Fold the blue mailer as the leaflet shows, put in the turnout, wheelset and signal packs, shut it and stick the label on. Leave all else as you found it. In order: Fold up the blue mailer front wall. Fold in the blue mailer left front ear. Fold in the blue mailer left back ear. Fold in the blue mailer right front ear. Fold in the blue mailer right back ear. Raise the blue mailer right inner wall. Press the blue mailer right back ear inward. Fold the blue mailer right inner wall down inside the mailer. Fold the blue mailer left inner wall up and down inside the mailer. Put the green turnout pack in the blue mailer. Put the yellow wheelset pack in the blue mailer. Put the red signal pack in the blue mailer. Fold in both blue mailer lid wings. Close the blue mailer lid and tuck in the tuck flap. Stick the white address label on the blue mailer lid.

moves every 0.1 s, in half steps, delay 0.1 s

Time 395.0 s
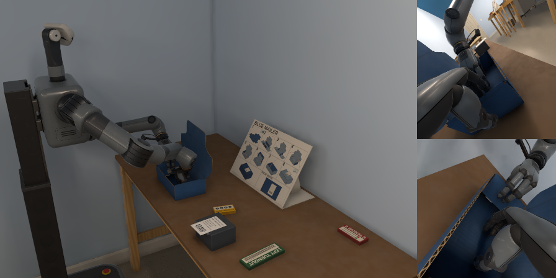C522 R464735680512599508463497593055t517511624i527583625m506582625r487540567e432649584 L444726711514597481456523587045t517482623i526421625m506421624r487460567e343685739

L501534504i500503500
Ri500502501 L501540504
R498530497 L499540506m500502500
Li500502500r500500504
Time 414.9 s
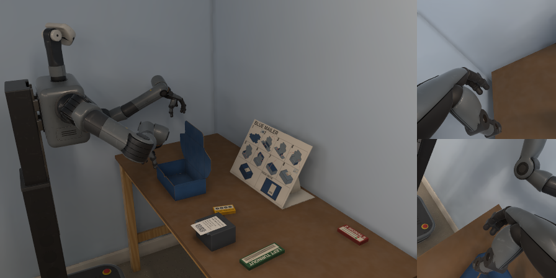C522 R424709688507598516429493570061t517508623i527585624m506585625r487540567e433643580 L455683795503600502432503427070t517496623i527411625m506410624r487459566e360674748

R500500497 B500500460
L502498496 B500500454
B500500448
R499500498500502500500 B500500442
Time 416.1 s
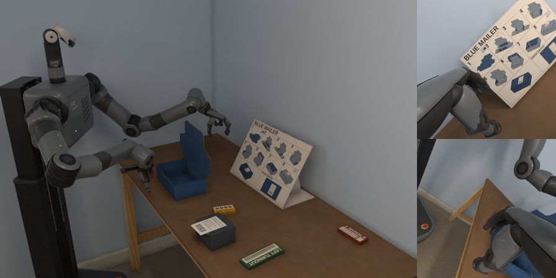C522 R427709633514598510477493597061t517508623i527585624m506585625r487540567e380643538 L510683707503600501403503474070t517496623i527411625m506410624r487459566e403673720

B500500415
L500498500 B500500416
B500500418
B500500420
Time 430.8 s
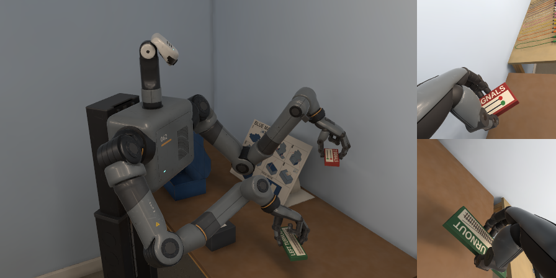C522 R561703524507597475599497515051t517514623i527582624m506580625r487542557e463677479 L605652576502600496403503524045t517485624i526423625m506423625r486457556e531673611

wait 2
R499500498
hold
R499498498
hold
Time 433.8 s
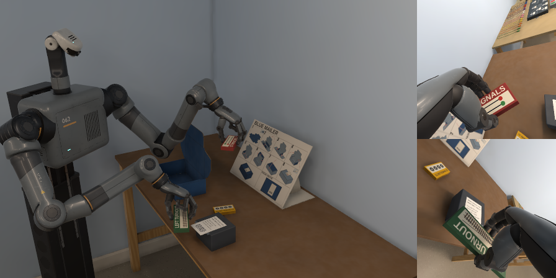C522 R469703564506597475600496509050t516514623i527581624m506580625r486543557e369677526 L517651613502600495405503531045t516485624i526423625m506423625r486457556e447673653

B499500515
B498500526
L495498506 B497500536
R498496507 B496500545
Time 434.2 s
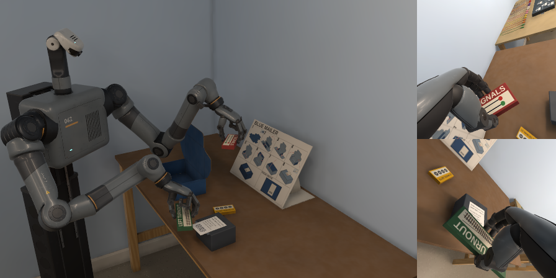C522 R472704570507597475599497513050t516514623i527581624m506580625r486543557e371677527 L518652621502600496404503527045t516485624i526423625m506423625r486457556e445673657

B495500552
R501500502 L501500502 B495500559
B494500565
B494500571
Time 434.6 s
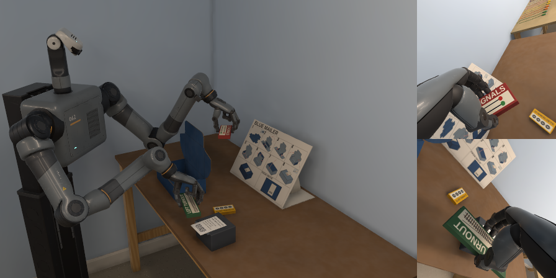C522 R476704591511597476596497529050t516514623i527581624m506580625r486543557e383677532 L513652649503600496401503511045t516485624i526423625m506423625r486457556e436673671

L497498502 B493500576
B493500580
R498498501 Lt502489499 B493500582
L498498501 B493500583
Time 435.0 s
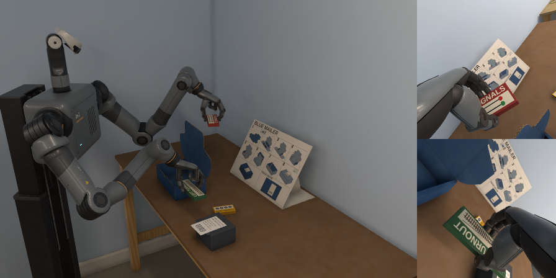C522 R476703621516597479587497550050t516514623i527581624m506580625r486543557e399677542 L499652686503600497401503488045t516485624i526423625m506423625r486457556e420673690

R500500500 B493500583
B493500582
B493500579
B493500576
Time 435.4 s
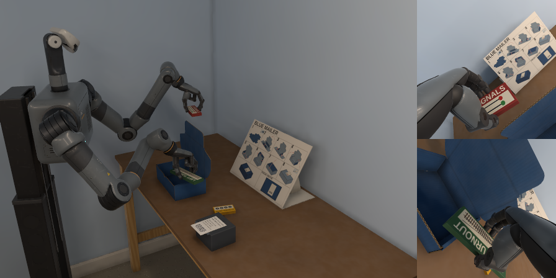C522 R469704652520597484572497569050t516514623i527581624m506580625r486543557e413677557 L475652720504600498407503465045t517485624i526423625m506423625r486457556e398673705

B493500571
L500500497 B494500565
B495500557
B495500550
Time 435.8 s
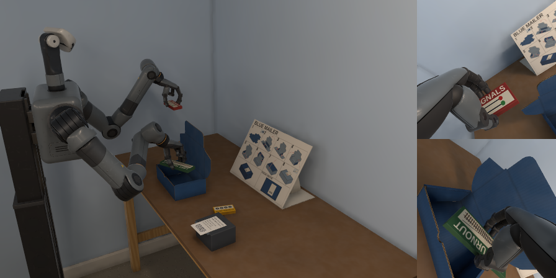C522 R457703677523597488556497583050t516514623i527581624m506580625r486543557e422677573 L449652745505600498416503446045t517485624i526423625m506423625r486457556e375673714

L503500498 B496500541
R500498497 B497500532
B498500522
R502500496 L503498498 B499500512
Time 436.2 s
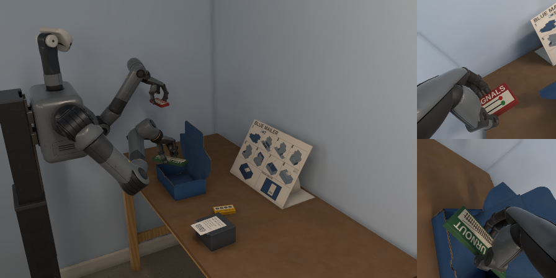C522 R448703689524597491546497589050t516514623i527581624m506580625r486543557e426677583 L433652756505600499423503437045t517485624i526423625m506423625r486457556e361673717

L505498496
hold
R502500499
Rt501510499i500499500
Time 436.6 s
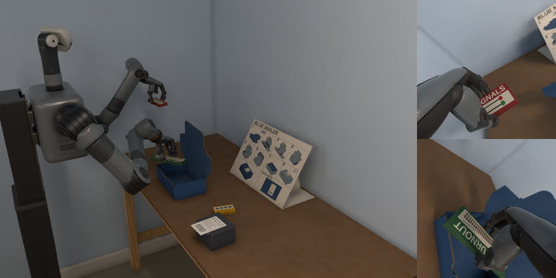C522 R447703690524597491545497589050t516514623i527581624m506580625r486543557e426677584 L431652756505600499424503436045t517485624i526423625m506423625r486457556e359673717

hold
Lt500489498
hold
hold
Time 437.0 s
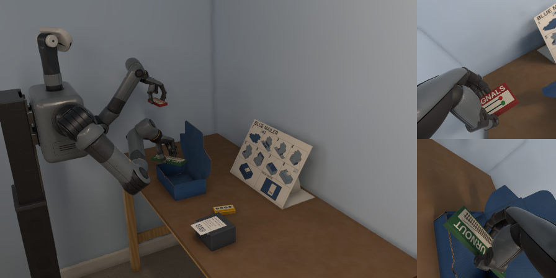C522 R447703690524597491545497589050t517514623i527581625m506580625r486543557e426677584 L431652756505600499423503436045t516484624i526423625m506423625r486457556e359673717

R508504497500514500500
R514508495500530500500
R518512494502536499500
R518512494502536499500
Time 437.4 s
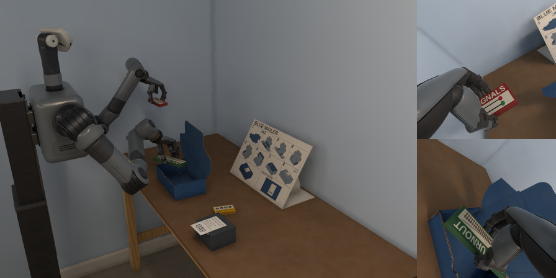C522 R449705689523597488557497582050t517514623i527581625m506580625r486543557e425678586 L432652756505600499423503436045t516484623i526423625m506423625r486457556e359673717

R518512494500536500500
R518510494499536498500
R518510494499536498500e503494523
R520510493500536500500e513486520
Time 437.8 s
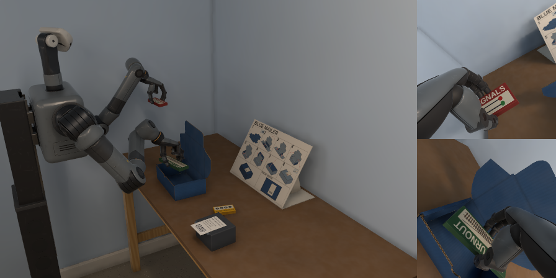C522 R453708687519597482577497564050t517514623i527582625m506580625r486543557e421679591 L431652756505600499423503436045t516484623i526423625m506423625r486457556e359673717

R520512493500536500500e507490522
R517510492500532500500
R509506496500520497500
hold
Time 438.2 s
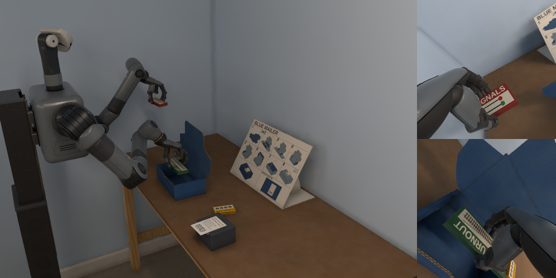C522 R457710686514597478590497543050t517514623i527582625m506580625r486543557e422677596 L432652756505600499423503436045t516484623i526423625m506423625r486457556e359673717

hold
hold
R512540506
R520584510
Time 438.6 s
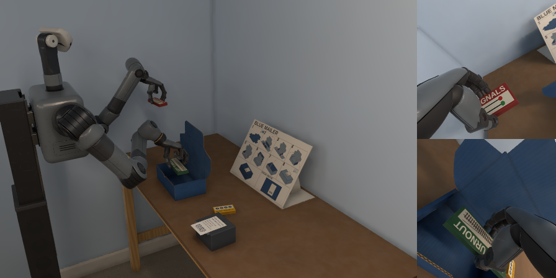C522 R457711686515596478591496542050t517514623i527582625m506580625r486543557e422677596 L431652756505600499423503436045t516484623i526423625m506423625r486457556e359673717

R516604508
R508598504501500502500
R503572500
R502540499e498500501
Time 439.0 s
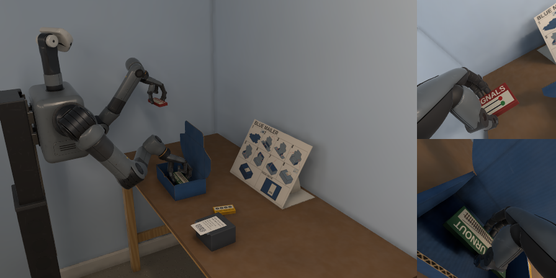C522 R460732688514596477591497541050t517514623i527582625m506580625r486543557e419678598 L432652756505600499423503436045t516484623i526423625m506423625r486457556e359673717

R499516498
hold
R500500500
hold
Rt499507499m500493498
Rt500503500i500499500m500498500
